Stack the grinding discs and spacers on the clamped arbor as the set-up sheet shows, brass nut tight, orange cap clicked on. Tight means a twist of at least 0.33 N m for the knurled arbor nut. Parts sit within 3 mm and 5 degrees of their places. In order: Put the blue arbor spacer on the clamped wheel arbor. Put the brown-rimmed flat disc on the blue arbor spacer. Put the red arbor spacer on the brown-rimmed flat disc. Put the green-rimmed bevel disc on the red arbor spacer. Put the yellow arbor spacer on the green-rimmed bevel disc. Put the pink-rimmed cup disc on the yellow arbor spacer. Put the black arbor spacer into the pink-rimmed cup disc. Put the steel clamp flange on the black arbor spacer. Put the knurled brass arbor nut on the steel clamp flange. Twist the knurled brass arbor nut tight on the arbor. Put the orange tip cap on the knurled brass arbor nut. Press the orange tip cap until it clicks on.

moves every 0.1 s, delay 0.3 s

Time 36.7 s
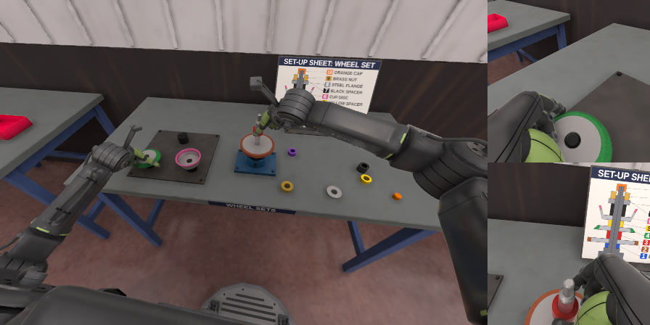C548 R515591369454586520539500592018t515523624i515570625m506544566r490542559l479541554e592555294 L408622365526587542585500448072t515513623i516394624m506457574r490460566l478461560e390598261

R501507499
R501502499
hold
hold
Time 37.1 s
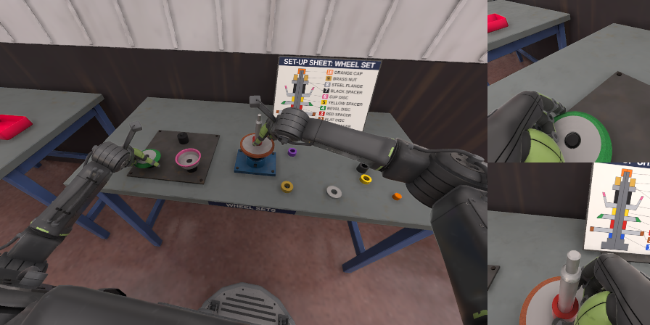C548 R515601368454586520539500592018t515524624i515570625m506544566r490542559l479541554e592561293 L408622365526587542585500448072t515513623i516394624m506457574r490460566l478461560e390598261

Rt500502500i500497500 Lt500489502i499511502
Rt500499500i500499500 Lt500494502i499506502m500500499l501500499
Rt500498500i500502500 Lt500488503i500511503m500500497r500499498l501500497
Rt500496500i500504500 Lt501480504i501519504r500500497
Ri500504500 Lt500478504i501522504m500500497r500500497l501500497
